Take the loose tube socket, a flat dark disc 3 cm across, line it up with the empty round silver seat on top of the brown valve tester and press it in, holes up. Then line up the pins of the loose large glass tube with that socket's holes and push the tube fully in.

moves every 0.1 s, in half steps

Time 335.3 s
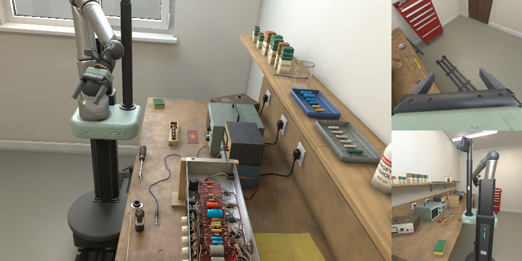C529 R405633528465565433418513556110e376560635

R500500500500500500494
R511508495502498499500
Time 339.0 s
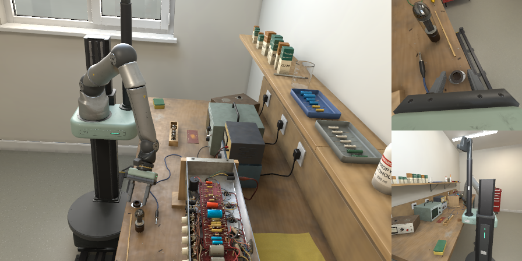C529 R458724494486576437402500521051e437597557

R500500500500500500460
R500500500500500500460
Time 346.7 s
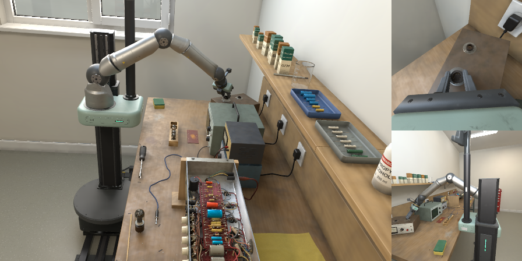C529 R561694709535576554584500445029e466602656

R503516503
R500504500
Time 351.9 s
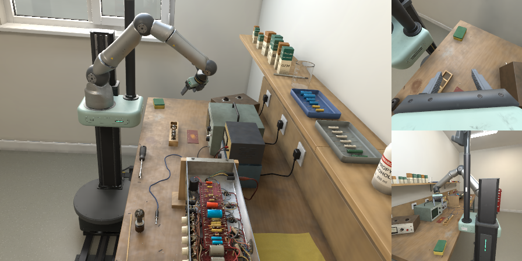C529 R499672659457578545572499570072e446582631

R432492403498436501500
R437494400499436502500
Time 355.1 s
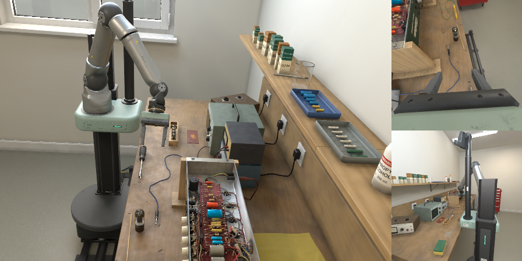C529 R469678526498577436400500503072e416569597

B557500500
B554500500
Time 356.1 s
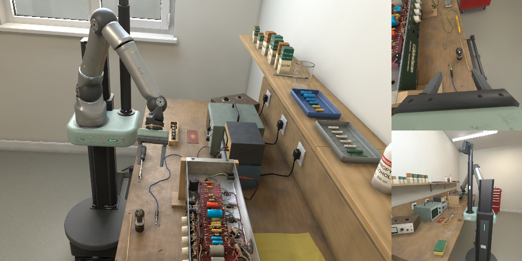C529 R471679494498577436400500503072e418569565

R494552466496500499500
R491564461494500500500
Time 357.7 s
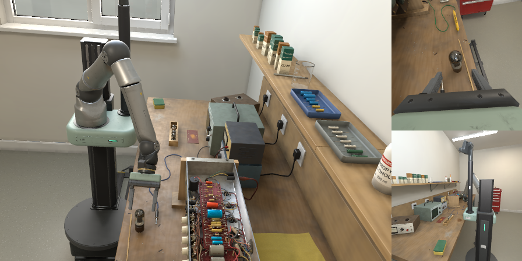C529 R467712470498571429400500504072e433591542

R497526449
R499520454
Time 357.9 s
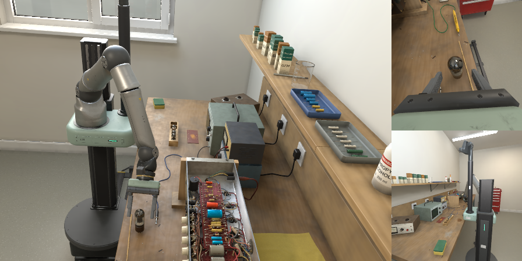C529 R466714464498571429400500504072e434595539

R498514465
R498508473
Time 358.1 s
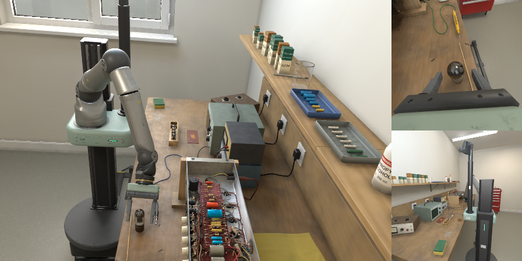C529 R466716461498571430400500504072e434597537

R498504486
hold
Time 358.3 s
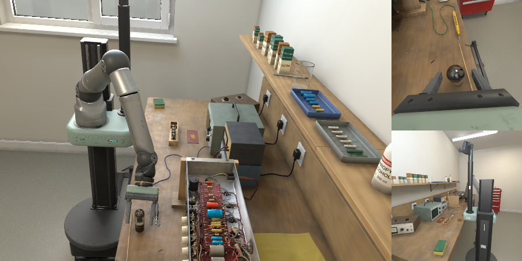C529 R466716459498571429400500504072e434598536

hold
hold
R502500499500500500460
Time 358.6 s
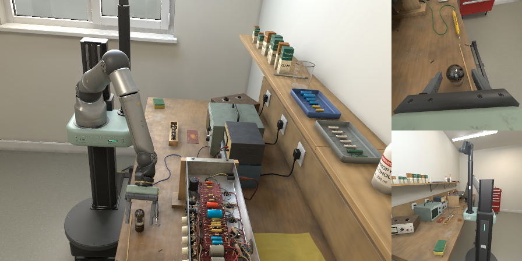C529 R466716460498571429400500504072e434598536

R502500499500500500460
R500500500500500500460
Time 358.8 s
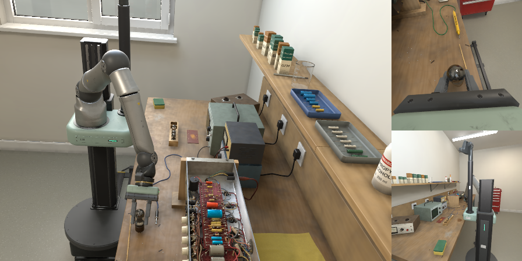C529 R466716459498571429400500504033e434598536

R500500500500500500490
R500498500500500500490
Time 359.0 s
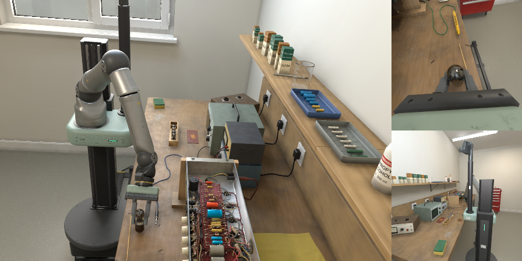C529 R466716459498571429400500504033e434598536

R501482502500500500490
R499462504
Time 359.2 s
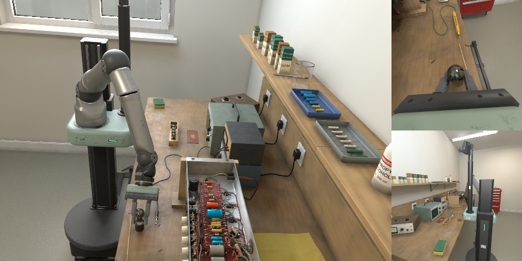C529 R466715460498571429400500504033e434597537

R501440510
R504422513
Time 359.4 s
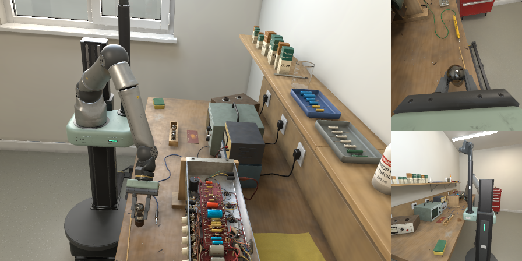C529 R466708461498571429400500504033e432592540

R510414518504500501500
R513412521
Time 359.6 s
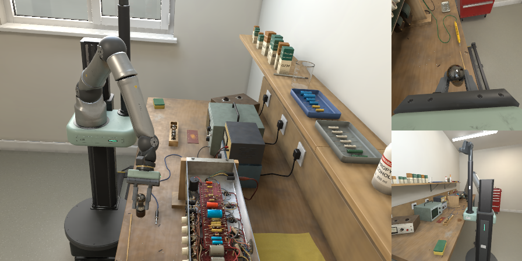C529 R467698463498572430400500503033e429586545

R513412523504500501500
R514416525506500500500
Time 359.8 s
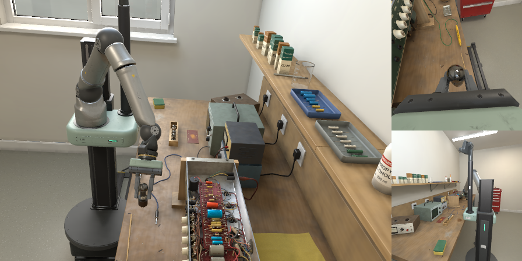C529 R468691465498572431400500503033e426581550

R513426521506500500500
R510436518
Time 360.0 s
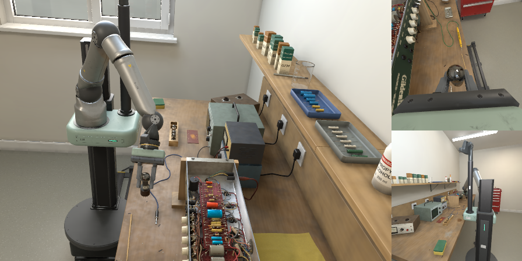C529 R470680468498574433400500503033e422576553

R508452514502500499500
R505470509502502499500
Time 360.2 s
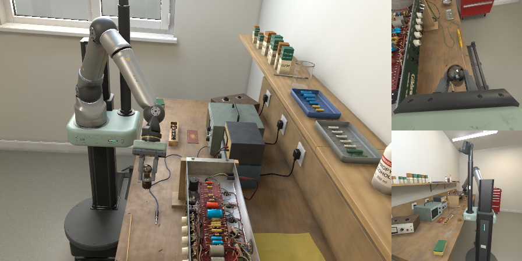C529 R471674470498575434400500503033e420574556

R503486503
hold
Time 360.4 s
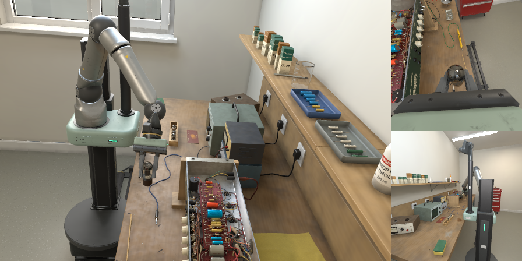C529 R471672470497575434400500504033e419573557

hold
hold
R500500500 B496500500
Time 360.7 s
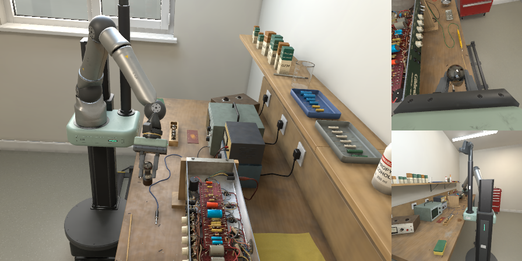C529 R471672470497575434400500504033e419573557

B486500500
B473500500
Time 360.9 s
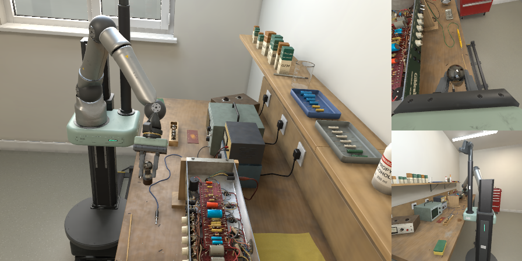C529 R471673472497575434400500504033e419574559

B460500501
B449500501
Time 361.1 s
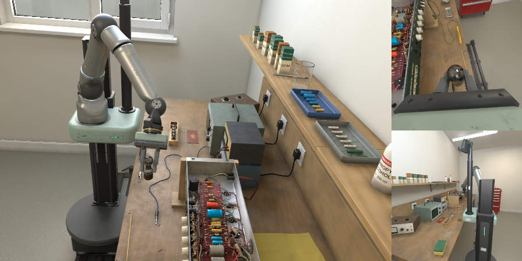C529 R471673481497575434400500504033e418574567

B443500501
B442500501
